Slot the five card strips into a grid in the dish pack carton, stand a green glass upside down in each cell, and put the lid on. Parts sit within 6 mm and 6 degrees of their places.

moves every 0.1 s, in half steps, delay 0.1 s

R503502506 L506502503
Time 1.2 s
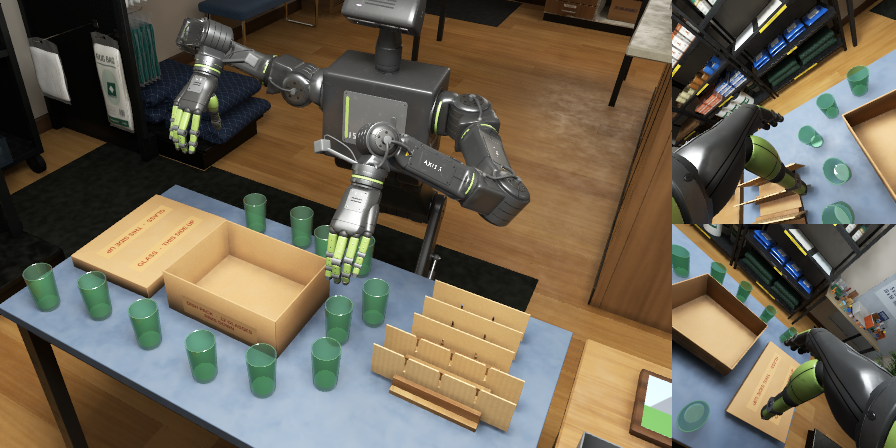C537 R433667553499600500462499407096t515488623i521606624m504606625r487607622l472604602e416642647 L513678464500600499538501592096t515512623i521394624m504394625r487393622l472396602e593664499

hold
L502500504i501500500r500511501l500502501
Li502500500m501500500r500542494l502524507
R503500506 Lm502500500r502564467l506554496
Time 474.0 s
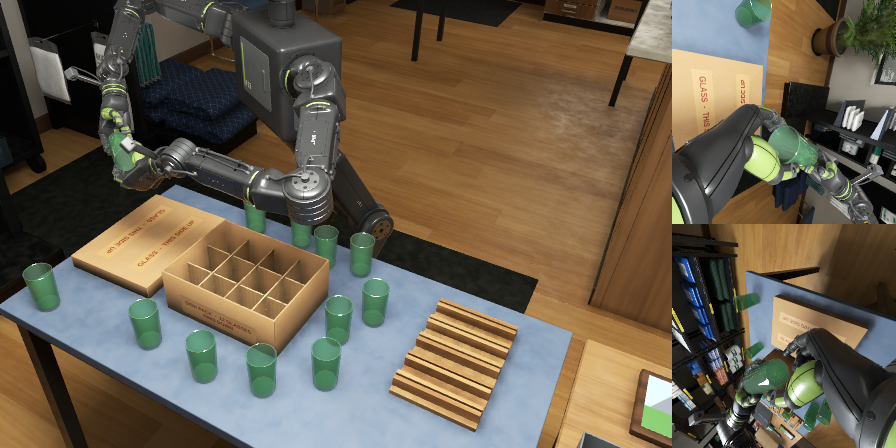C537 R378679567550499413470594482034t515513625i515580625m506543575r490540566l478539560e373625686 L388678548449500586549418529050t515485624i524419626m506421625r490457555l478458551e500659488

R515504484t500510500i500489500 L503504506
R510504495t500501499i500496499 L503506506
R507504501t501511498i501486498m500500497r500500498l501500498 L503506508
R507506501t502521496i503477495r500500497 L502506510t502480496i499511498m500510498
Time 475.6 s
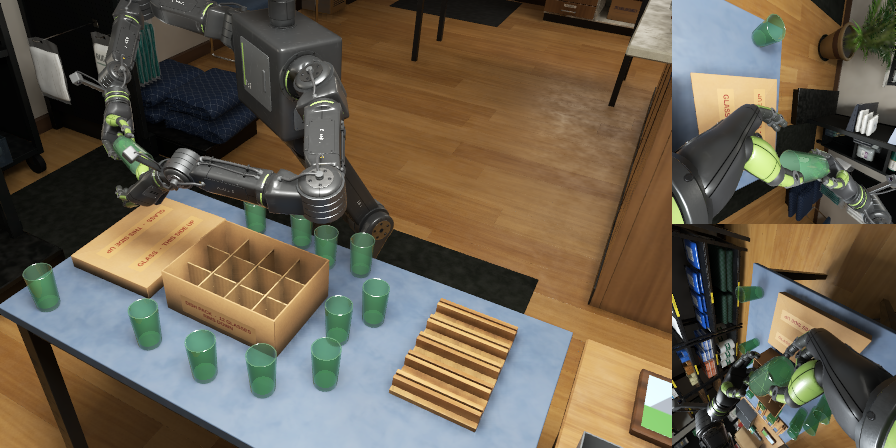C537 R384683566565507425457585470028t514516624i515575625m507544564r490541558l479541552e371630683 L394685535453516587546421540077t515499625i524408625m507407625r490459564l478461558e507657487

R567502456490454548500 L521520432463508487500r500500502l500500502e477480495
R568500454489454550500m500501500r499501499l500501499 L522520433461508485500
R568498457489452550500 L521518434460508487500r500501501
R570500459489452550500 L521522434460508487500l501500500
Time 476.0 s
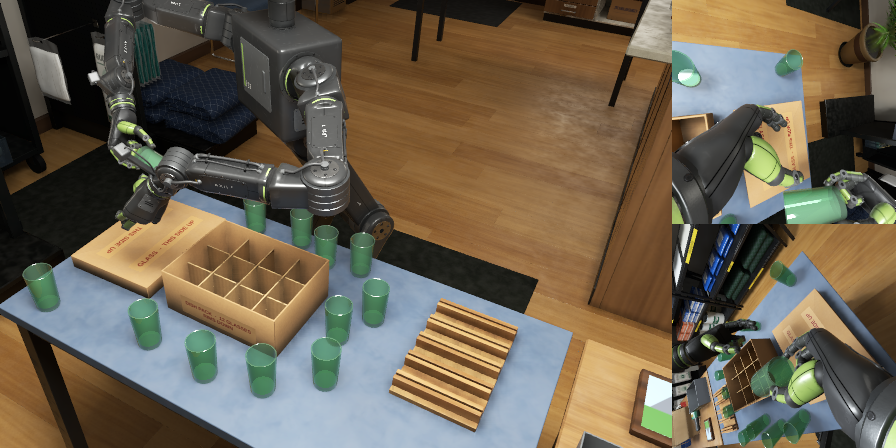C537 R396684558581526447445566449029t514516624i515575625m507545563r490542557l478542551e369626672 L397690521460542582542429557076t515498625i524408625m507407625r490459566l478461559e508652486

R571500457489454550500 L520520436461510488500
R571498457489454550500 L520520436463510487500
R575498458489454550500 L521522437463508487500
R577498460489454550500e519486405 L520522439461508488500
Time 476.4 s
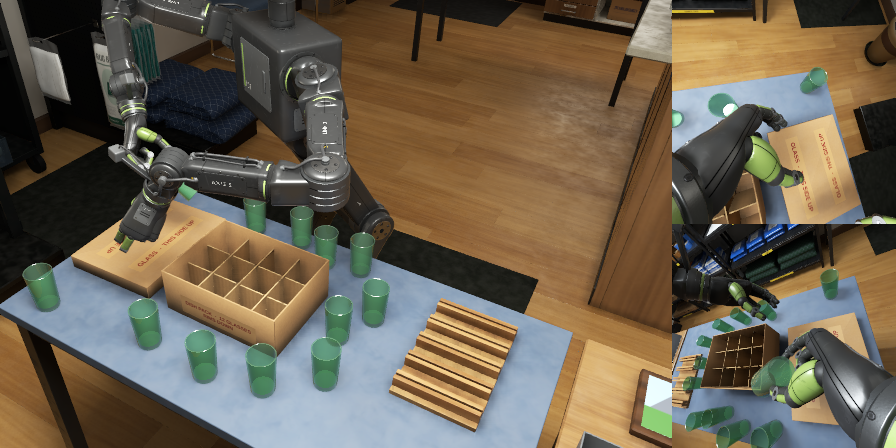C537 R413685548579557477450537421029t514516624i515575625m507545563r490542556l478542551e371615648 L402696503472570566541446574076t515498625i524408625m507407625r490460566l479461559e508649486

R577500460489454550500t505527494r500501499e526488406 L520522439460508487500
R577500460489454550500e529494412 L520520439460508487500
R580500463487452548500e532500417 L518522440461508488500
R578500464487454548500e537504420 L518522440461508488500
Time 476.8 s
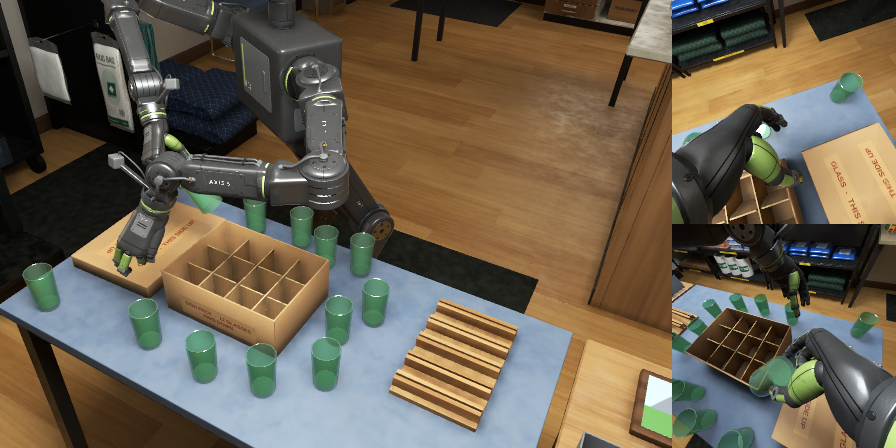C537 R427686540557582496473514405029t515516624i515575625m507545563r490543556l478542551e382604628 L406701488483588544542466584076t515498625i524408625m507407625r490460566l479461559e507648486

R580504465489454550500e538512423 L520524439461508485500
R578504467487454548500e526534431 L521524440461508485500
R571510471487454548500e512558437 L517526444461510488500
R563518477489456547500e508566442 L514532453461510488500
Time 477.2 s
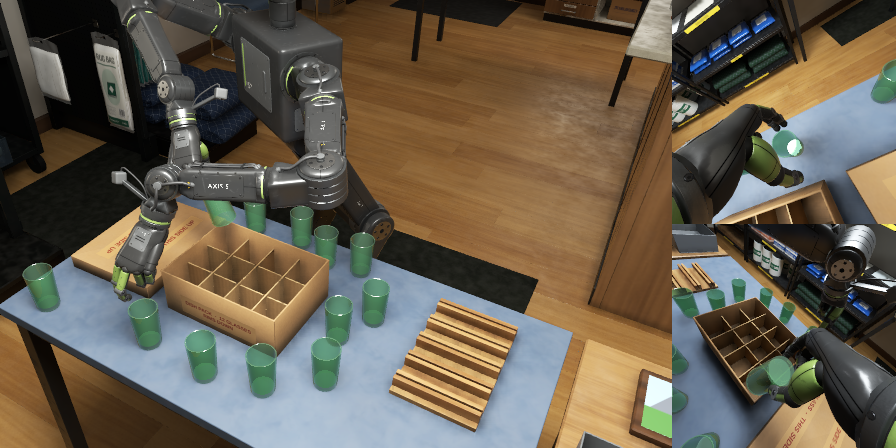C537 R441688531522598503506502400029t516516624i515575625m507545563r490543556l478542551e392605612 L411707472494598517545487588076t515498625i524408625m507407625r490460566l479461559e506648486

R542522488490464537500e506558456 L511532471469506490500
R521526498494474527500e498550473 L505530491479504493500
R509520505498486514500e493538487 L503518503489502497500
R504508507499496504500t501527494
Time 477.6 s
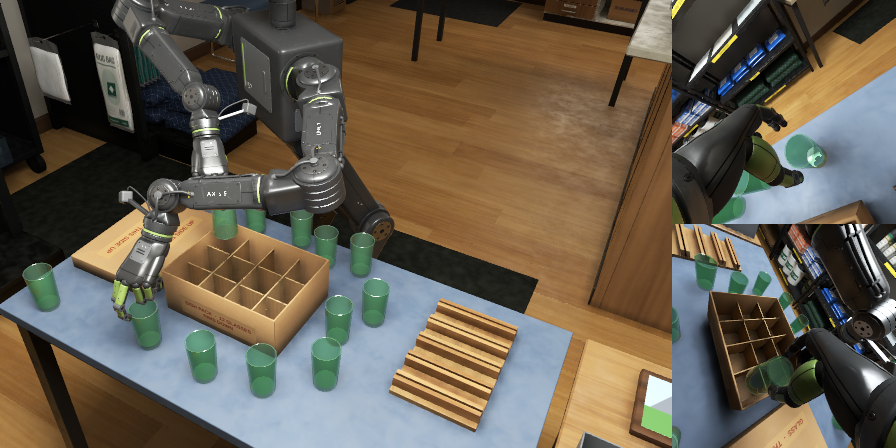C537 R446692528500600500527500404029t516516624i515575625m507545563r490543556l478542551e394612605 L412713467500600500548500588076t515498625i524408625m507407625r490460566l479461559e504650486

hold
L502500504500500500500
R504502507 L502504504
R505510510e486526500 L502514504
